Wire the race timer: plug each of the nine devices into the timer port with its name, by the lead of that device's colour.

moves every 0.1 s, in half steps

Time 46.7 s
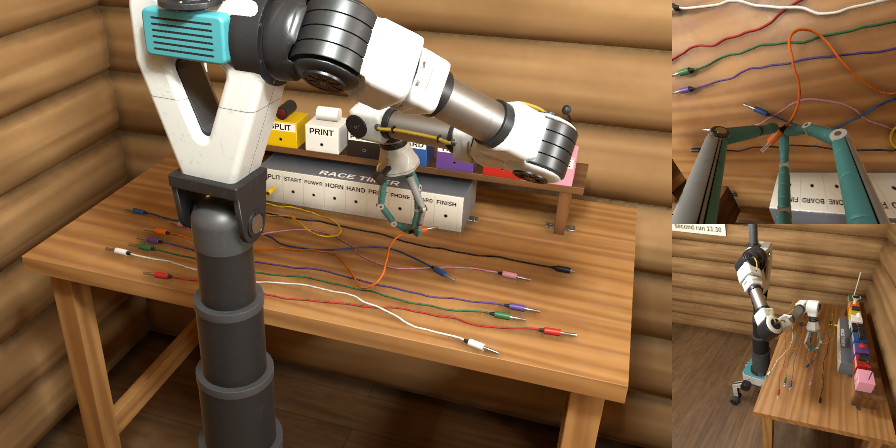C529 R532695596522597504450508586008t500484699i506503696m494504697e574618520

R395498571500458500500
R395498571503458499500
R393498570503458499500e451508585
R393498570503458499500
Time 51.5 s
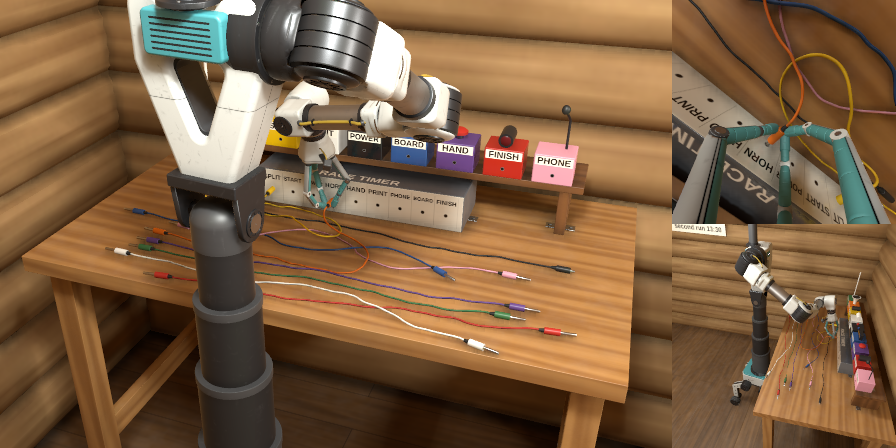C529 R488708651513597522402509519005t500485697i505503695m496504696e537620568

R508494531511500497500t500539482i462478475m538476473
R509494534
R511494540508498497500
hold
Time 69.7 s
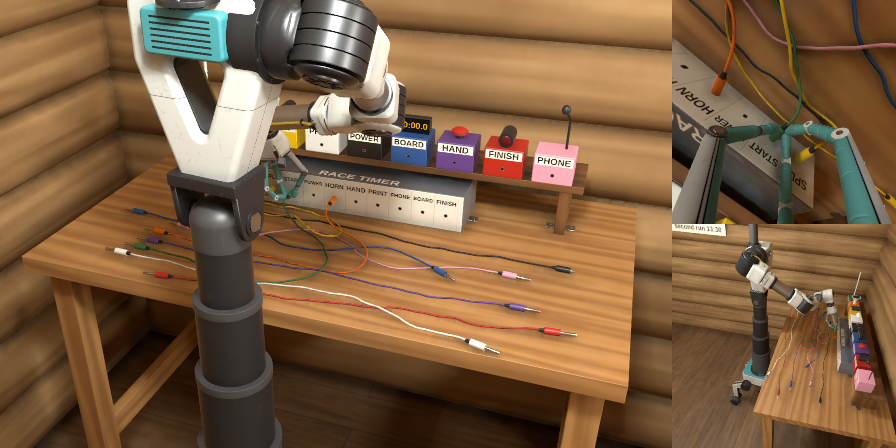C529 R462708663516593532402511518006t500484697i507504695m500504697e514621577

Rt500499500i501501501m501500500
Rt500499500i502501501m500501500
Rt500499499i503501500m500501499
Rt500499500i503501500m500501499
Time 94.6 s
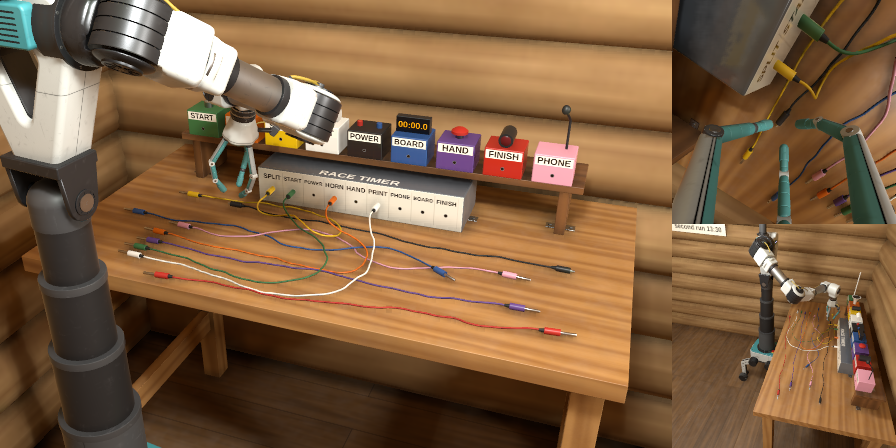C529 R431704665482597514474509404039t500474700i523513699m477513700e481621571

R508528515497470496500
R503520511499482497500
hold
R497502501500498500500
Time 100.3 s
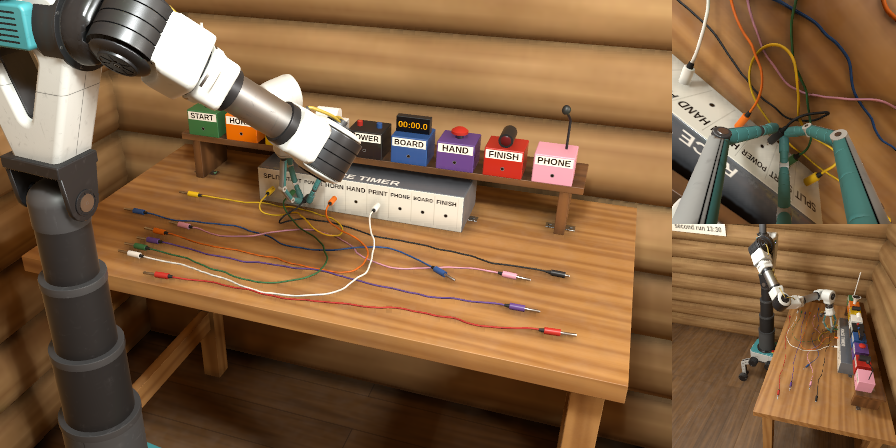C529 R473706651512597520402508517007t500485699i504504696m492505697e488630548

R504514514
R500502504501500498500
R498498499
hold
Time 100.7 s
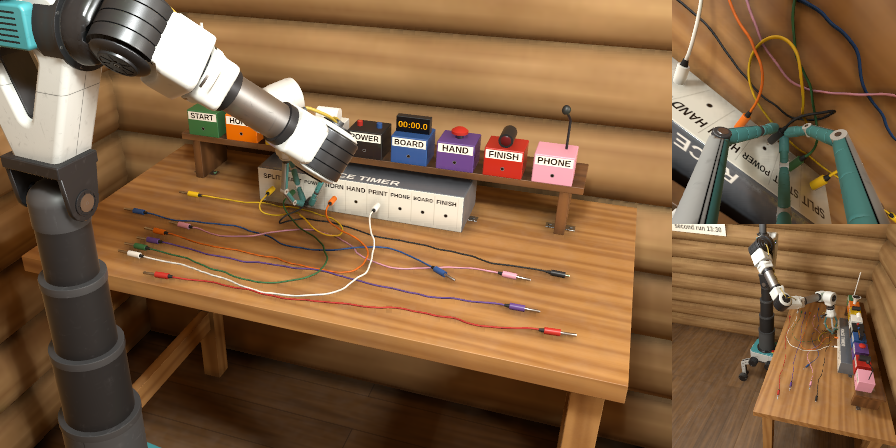C529 R474708653512597520402508518007t500485699i504504696m492505697e487630549

hold
R499498502500498500500
R499498506503494499500
R502498510504490497500
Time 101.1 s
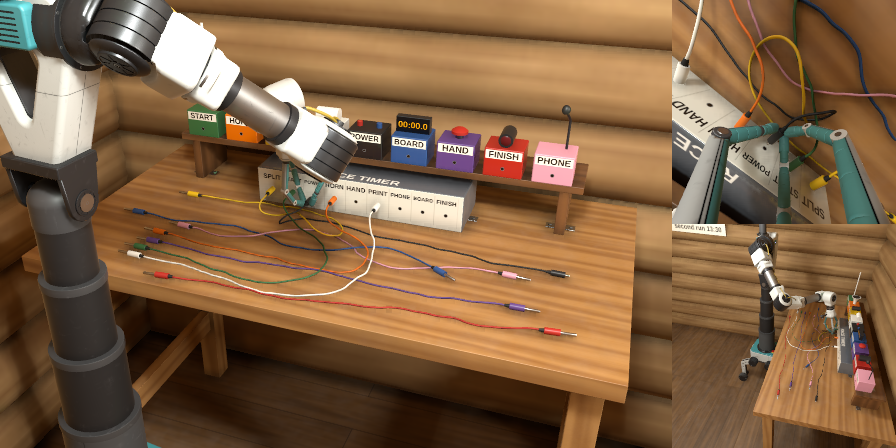C529 R474708653512597521402508517007t500485699i504504696m492505697e487630549

R503498511
R503496511
R500496509500498500500
hold
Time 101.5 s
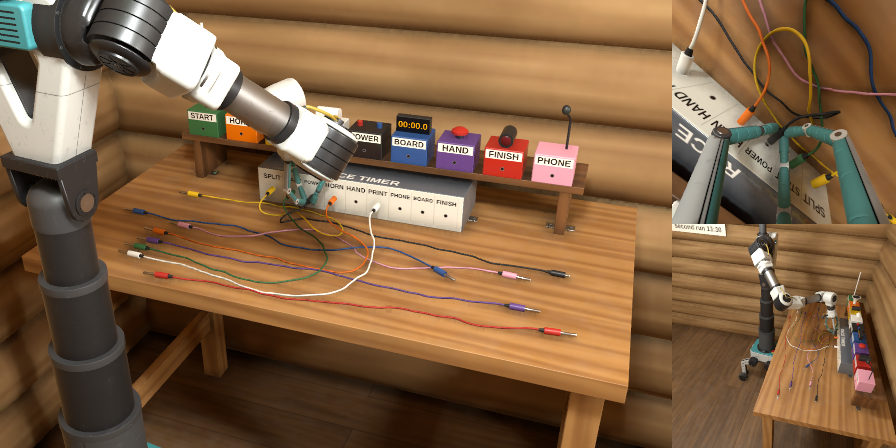C529 R475708655512597522401509514007t500485699i504504696m492505697e487630550

hold
hold
R498498504t501529487i490483493m511483493
R498496508503500499500t501536483i483479488m519479488
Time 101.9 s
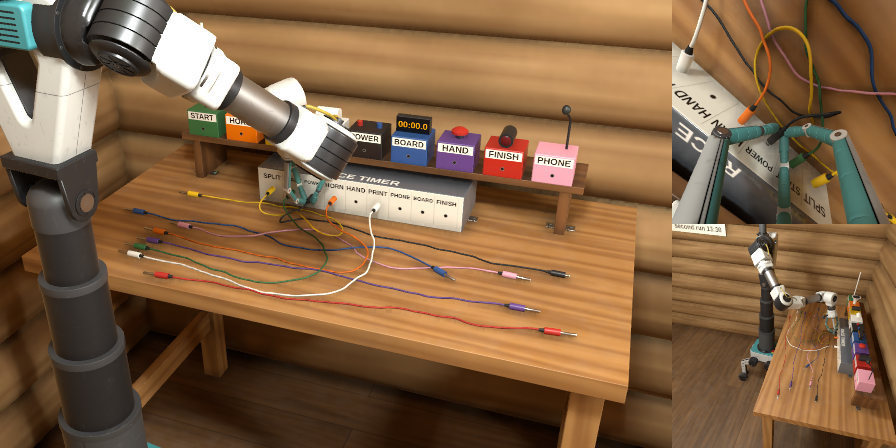C529 R475708655512597522401509513007t500486699i504504695m493505697e487630550

R499496511t501536483i482478487m519478488
R500496513505500498500t500540480i478475484m523475485
R499496515505500498500t500542479i475472481m528473482
R500494518505500498500t500542478i471470477m532470478
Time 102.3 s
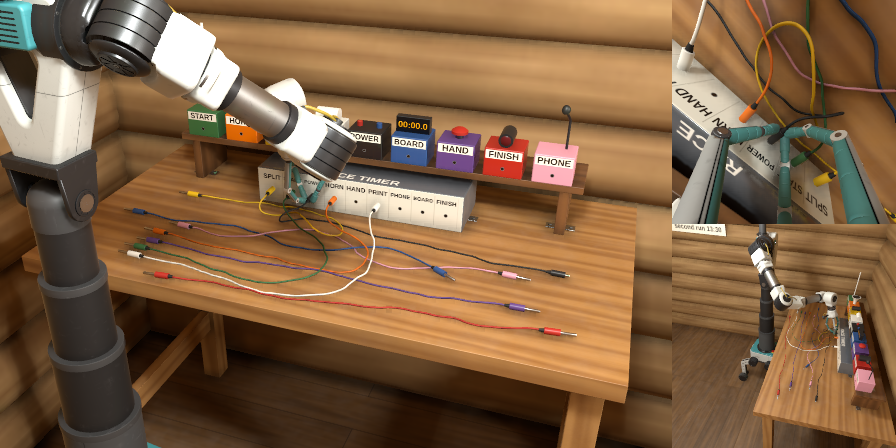C529 R475708656513596524401509514005t500486698i503505695m494505697e487630551

R500494521505500498500m531470479
R502494522505498498500i471470478m530470479
R500494521505498498500m529470479
R501492523
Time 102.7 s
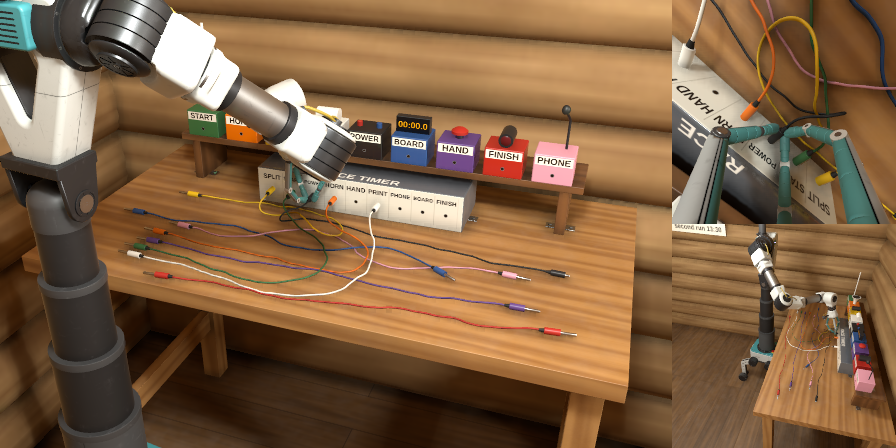C529 R476708657513596525401510514005t500486698i504504694m495504697e487630551

Rt500542480i464477476m541475472
hold
hold
hold
R497494514505496498500
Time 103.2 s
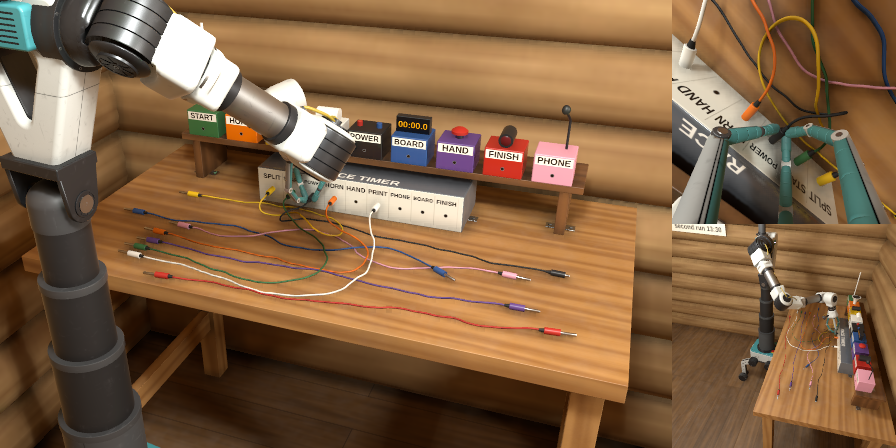C529 R476708658513596525402510514005t500487698i504505695m497506696e486630551

R495494504508494497500
R495498493516490495500
R493500487522486493500t500532486i472481483m531479481
R493500487519488494500t500511496i490493496m512493495
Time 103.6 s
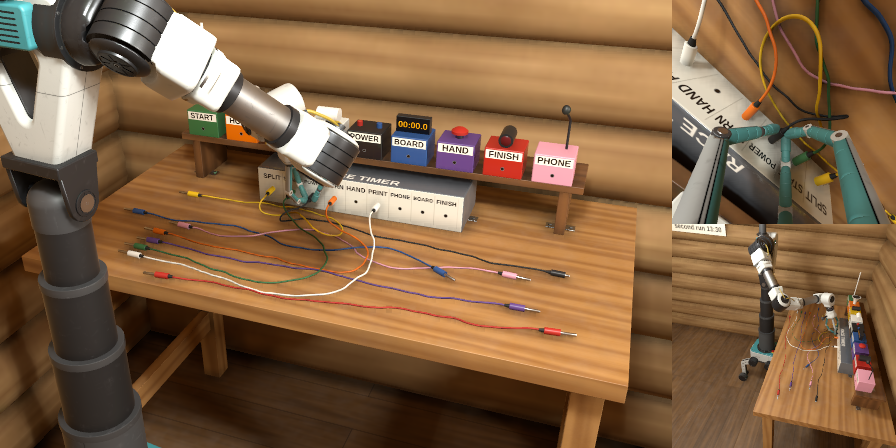C529 R476708657514593533401511511005t500486698i503505694m495506697e488631546

Rt500499500i502500501m501500500
Rt500499500i503500501m501501500
Rt500499499i503501500m500501499
Rt500500499i503501500m500501499
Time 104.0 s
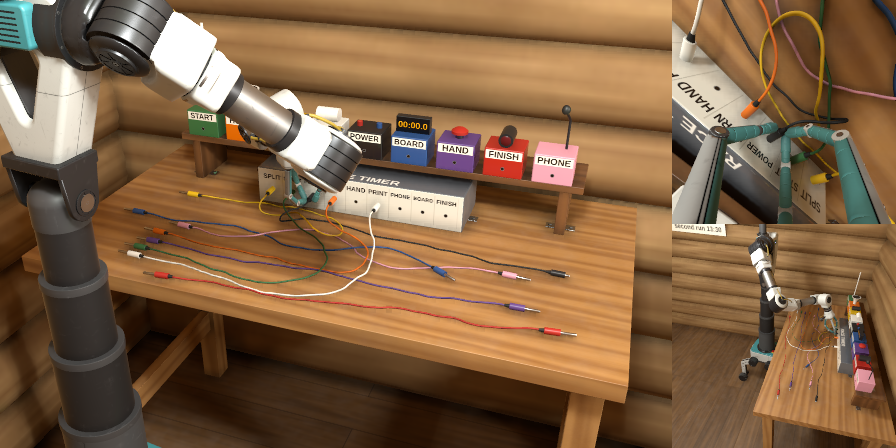C529 R475708657514592537401512508011t500483699i505506695m494507697e489632542

Rt500496500i506503501m494503500
Rt500494501i510504503m490504502
Rt500494501i510503503m490503502
Rt500499501i508502503m493502502
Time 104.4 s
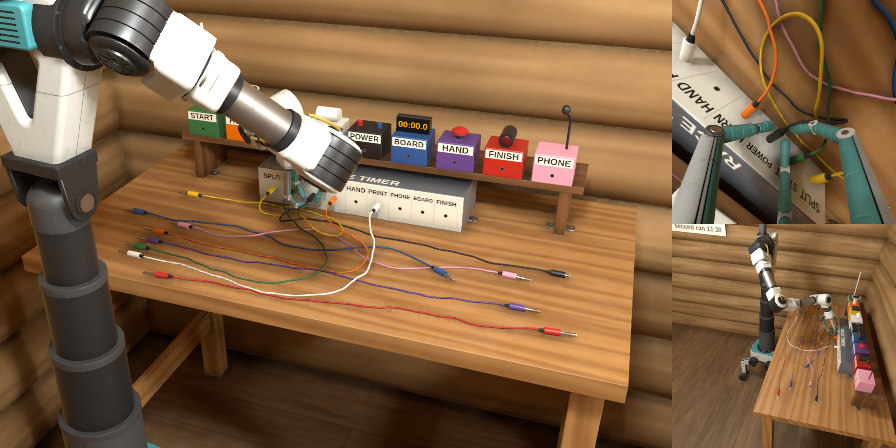C529 R475708657514592537401512508027t500477699i515510698m485511699e489632542

Rm496501501
Rt500501500i503501501
hold
Rm499500500
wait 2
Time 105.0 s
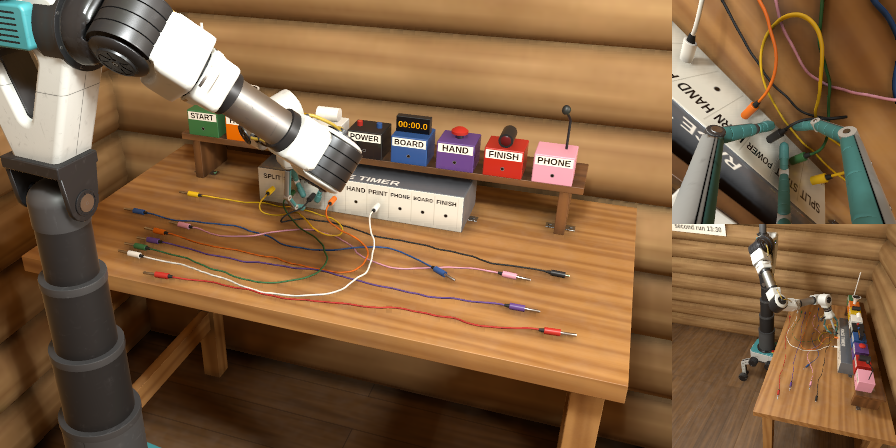C529 R475708656514592537401512508032t500477699i519511699m480511699e489632542

R493484487t500496500i504502500m497502500
R487472477501498498500
R473458465498488499500
R458456460496478498500
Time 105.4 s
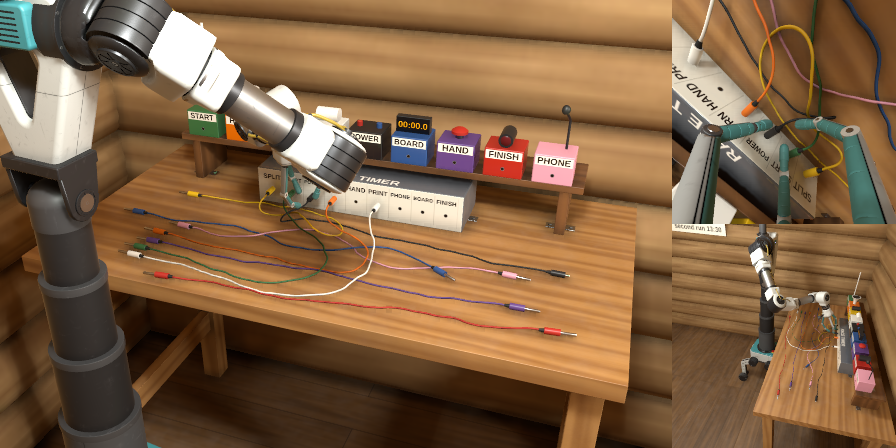C529 R473703652513592537401513504040t500473699i522513699m478513700e491631539

R444460461495466497500
R431468468495460497500
R424478476495456497500
R419484482492454498500
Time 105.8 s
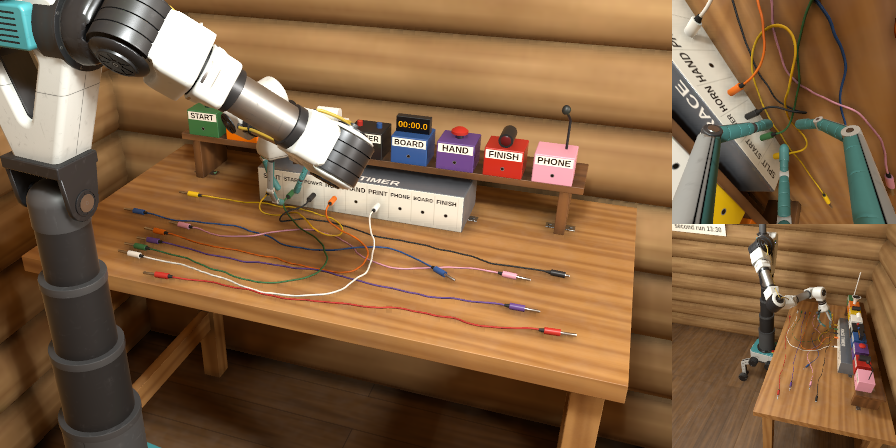C529 R461698647506593537403515480040t500473699i523513699m478513700e494628537

R417492486492454498500
R418492488492454498500
R416494488495454497500
R416494488495454497500
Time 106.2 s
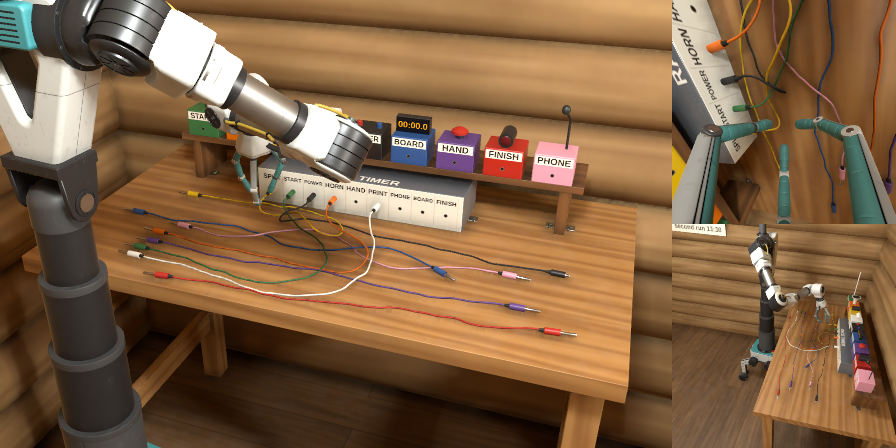C529 R446698645498594534413515453040t500473699i523513699m478513700e494627541

R417496490495456497500
R416496492492456498500
R417496490492456498500
R415496489492454498500
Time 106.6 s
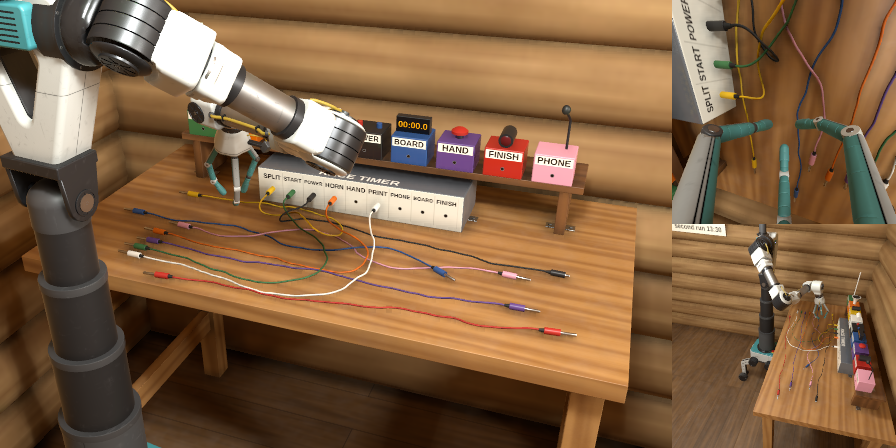C529 R431697643491596528429513431040t500473699i523513699m478513700e491626548

R415498489495454497500
R417500490495454497500
R417506490493456496500
R419514491493456496500
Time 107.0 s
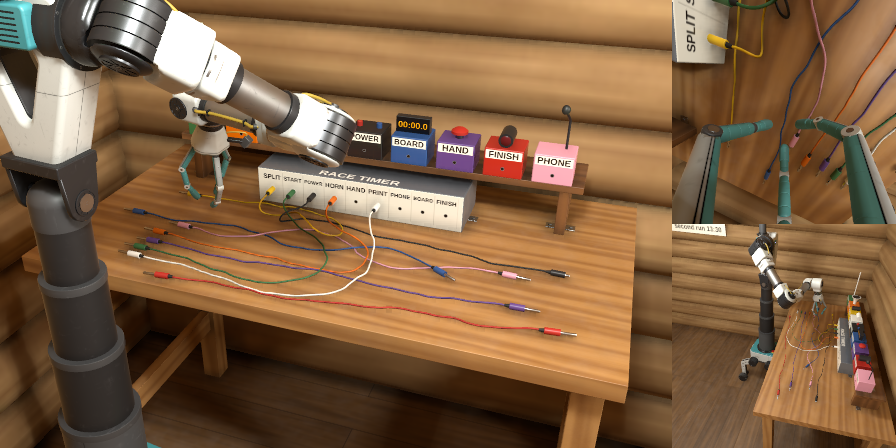C529 R416698641486597521451512413040t500473699i523513699m478513700e487626556

R422526493492456498500
R429538492494456499500
R444544495496464498500
R458544494496474498500
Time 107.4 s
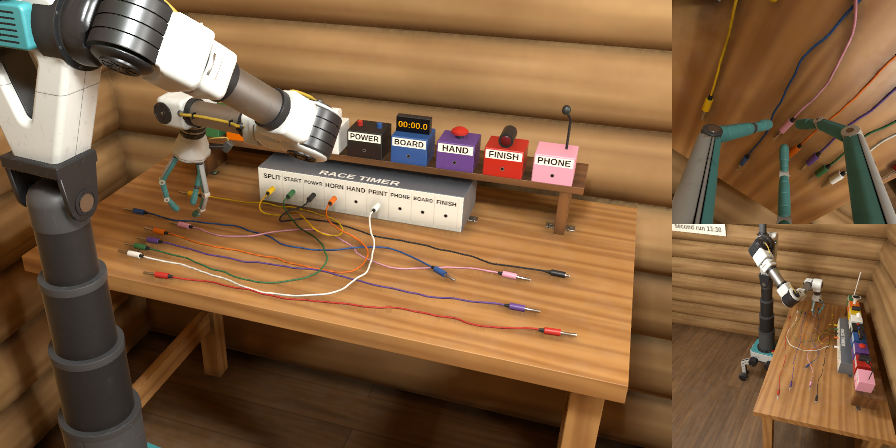C529 R405705640483598514474509404040t500473699i523513699m478513700e481627564

R475530496498486499500
hold
hold
hold
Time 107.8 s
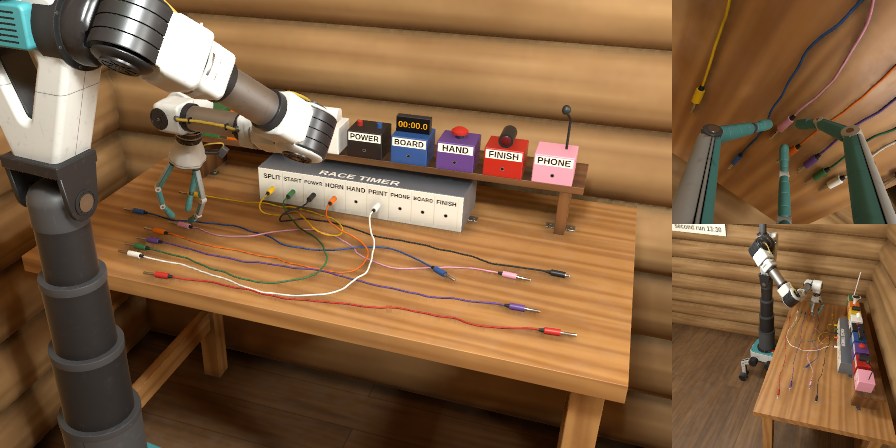C529 R403708639482598512479508403040t500473699i523513699m478513700e479628565

R501508498500504500500t500502500i498499500m502498500
R504518497500508500500t500504500i496498500m504497500
R505528496500512500500t500504500i496498500m504497500
R505530494500514500500t500504500i496498500m504498500
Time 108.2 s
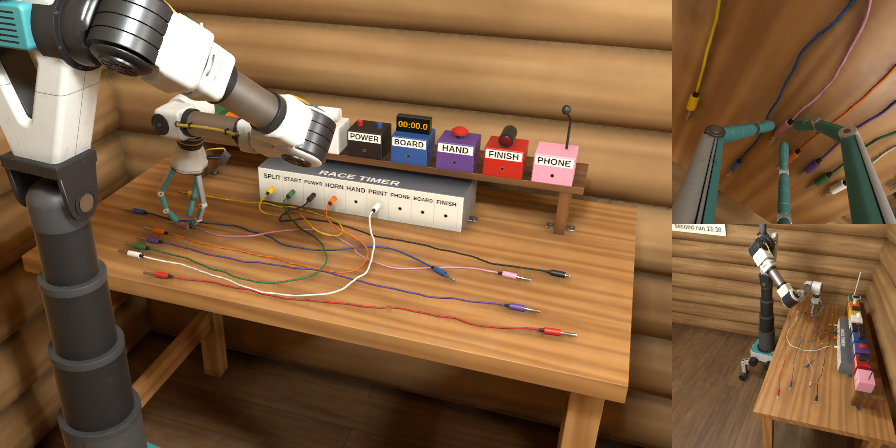C529 R404712639483598513474508404031t500478699i519511699m482510699e479630564

R503530495t500503499i496497499m505498499
R502528496t500513496i483490494m517490494
R500522500501502498500t500502500i497498499m504498499
R498518499t500510498i488493496m512493496
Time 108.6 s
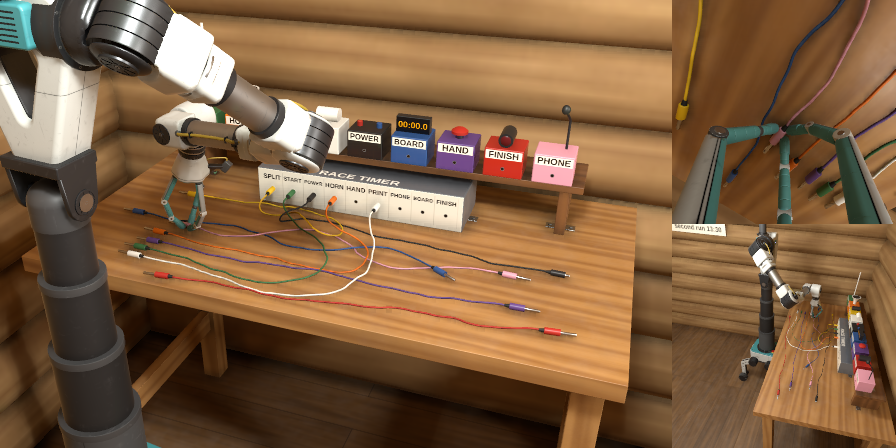C529 R404716638483598514470508405013t500483698i508506696m491507697e478632562

Rt500496502i510505504m490504503
Rt500495502i513506505m489505503
Rt500507498i496496499m508493497
Rt500521492i481488492m531482486
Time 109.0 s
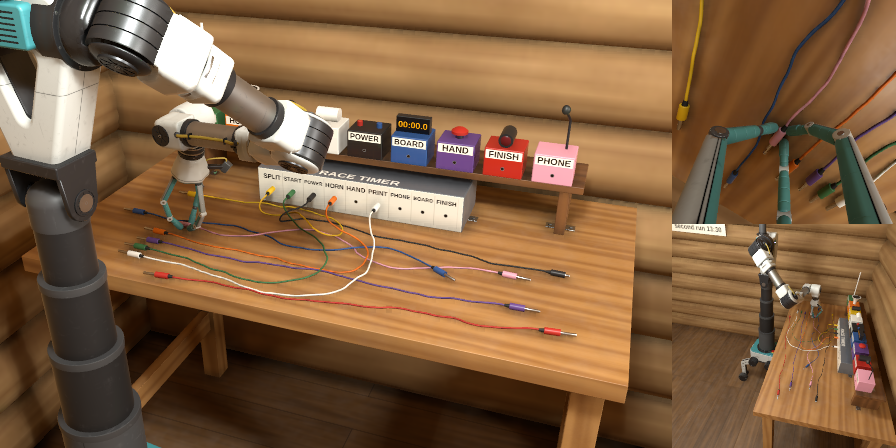C529 R404716639484598514470509405011t500484698i506505695m491506697e478632562

Rt500531487i468481483m540477479
Rt500530487i470481483m527481485
Ri471480483m525480485
Rt500528488m525479485
hold
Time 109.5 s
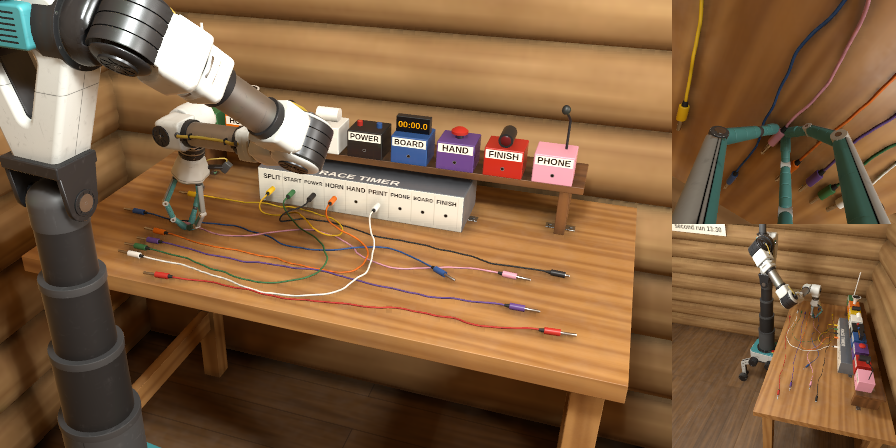C529 R404716639484598514470509405005t500485697i504504695m496505696e478632562

hold
R496492495t500526490i476482486m521481488
R497474496497502501500t500523491i479483488m518482490
R499448497499508502500t500522492i482483489m516483491
R506426497500516500500t500514496i490488495m507487496
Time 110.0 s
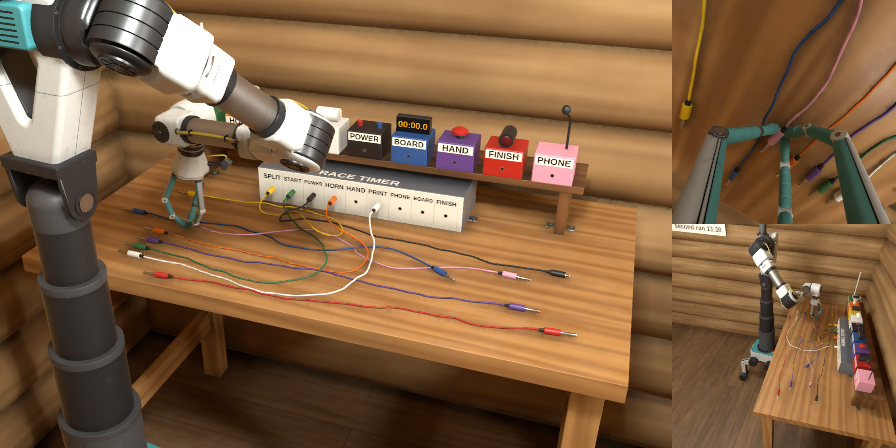C529 R404713638483598514469508405006t500485697i504504695m495505696e479631562

R526414493500524500500t500513496i493488496m505489497
R549412489500530500500i493489496m505489497
R579428483500534500500t501516495i494489496m505490497
R600450478500536500500i495489496
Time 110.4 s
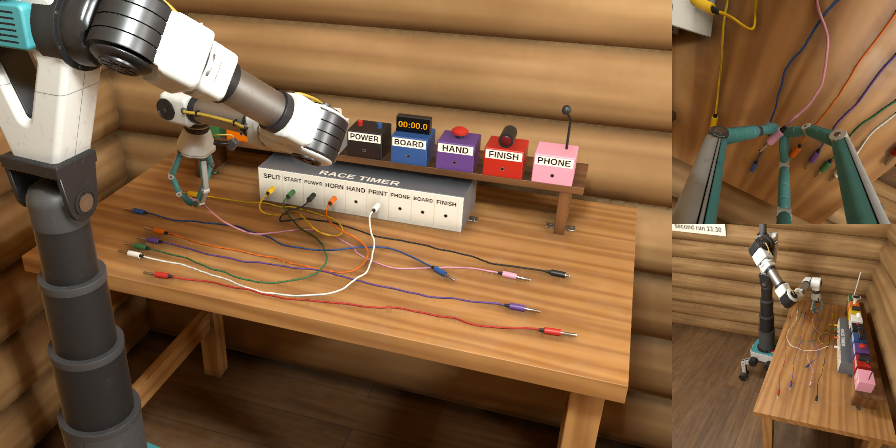C529 R412698637486598517453509412007t500484698i504503695m493504697e486627559

R614474476500538500500m504491498
R620488477500538500500
R620498477500538500500m503491498
R620498477500538500500
